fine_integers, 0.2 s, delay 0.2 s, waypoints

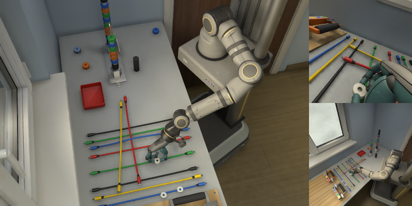R 528 204 20, 22 38 -90, 86 -51 0, 10, tips 14 22 90, 15 54 91, 5 37 60. Base. Camera 915 683 1344, -35 -45 -82, -79 61 0
52776,20445,2025,-24845,-14187,-5723,1028,1437,2240,9003,1480,5392,9092,538,3664,6026,0,0,0

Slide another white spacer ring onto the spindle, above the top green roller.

50701,11417,9074,-25526,-13271,-5917,672,1467,2375,9003,1554,5026,8969,538,3664,5726,11,-86,1
